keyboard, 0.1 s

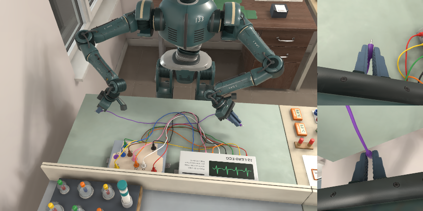R -335 1013 905, -57 82 7, -25 -9 -96, 11. L 345 1074 848, 67 64 -39, -51 1 -86, 11. Base. Camera 1145, -3 74 67, 100 4 0

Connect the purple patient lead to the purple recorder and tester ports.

R> d8 r10 s18 k3 e3 l5 x11 L> a22 r2 s6 e5 x11
